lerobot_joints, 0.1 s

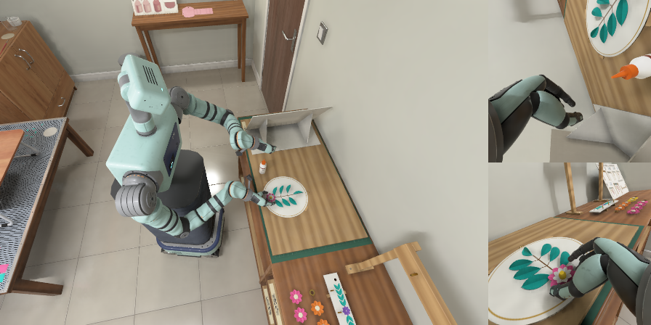R joints 17 3 -35 96 -19 -72 142, 520 -33 30, 65 49 -58, 60 -80 -1, 35, tips 13 7 105, 13 73 106, 5 37 61. L joints 45 30 -42 121 40 -133 50, 504 168 189, 38 69 -61, -88 47 0, 6, tips 13 -26 104, 13 -53 105, 5 -36 62. Torso joints 266. Base. Camera 410 -517 1065, -3 55 -83, 100 7 1
{"right_j1.pos": 16.8, "right_j2.pos": 2.8, "right_j3.pos": -35.4, "right_j4.pos": 96.2, "right_j5.pos": -19.4, "right_j6.pos": -72.0, "right_j7.pos": 142.1, "right_grip.pos": 43, "right_thumb_x.pos": 13.2, "right_thumb_y.pos": 7.5, "right_thumb_z.pos": 104.8, "right_index_x.pos": 12.9, "right_index_y.pos": 72.9, "right_index_z.pos": 105.5, "right_middle_x.pos": 5.4, "right_middle_y.pos": 36.7, "right_middle_z.pos": 60.8, "left_j1.pos": 44.6, "left_j2.pos": 30.0, "left_j3.pos": -41.6, "left_j4.pos": 121.2, "left_j5.pos": 40.4, "left_j6.pos": -132.9, "left_j7.pos": 50.3, "left_grip.pos": 7, "left_thumb_x.pos": 12.7, "left_thumb_y.pos": -26.0, "left_thumb_z.pos": 104.5, "left_index_x.pos": 13.2, "left_index_y.pos": -53.0, "left_index_z.pos": 105.2, "left_middle_x.pos": 5.4, "left_middle_y.pos": -36.1, "left_middle_z.pos": 62.0, "t1.pos": 266.3, "forward.pos": 0.0, "left.pos": 0.0, "turn_left.pos": 0.0}

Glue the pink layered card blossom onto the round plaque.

{"right_j1.pos": 14.4, "right_j2.pos": 3.9, "right_j3.pos": -33.8, "right_j4.pos": 105.7, "right_j5.pos": -14.7, "right_j6.pos": -77.1, "right_j7.pos": 138.0, "right_grip.pos": 42, "right_thumb_x.pos": 13.1, "right_thumb_y.pos": 7.9, "right_thumb_z.pos": 104.8, "right_index_x.pos": 12.8, "right_index_y.pos": 72.5, "right_index_z.pos": 105.6, "right_middle_x.pos": 5.4, "right_middle_y.pos": 36.7, "right_middle_z.pos": 59.8, "left_j1.pos": 44.6, "left_j2.pos": 29.9, "left_j3.pos": -41.5, "left_j4.pos": 121.3, "left_j5.pos": 40.5, "left_j6.pos": -133.1, "left_j7.pos": 50.3, "left_grip.pos": 7, "left_thumb_x.pos": 12.7, "left_thumb_y.pos": -26.6, "left_thumb_z.pos": 104.5, "left_index_x.pos": 13.0, "left_index_y.pos": -52.5, "left_index_z.pos": 105.2, "left_middle_x.pos": 5.4, "left_middle_y.pos": -36.2, "left_middle_z.pos": 61.7, "t1.pos": 265.9, "forward.pos": 0.0, "left.pos": 0.1, "turn_left.pos": 0.0}
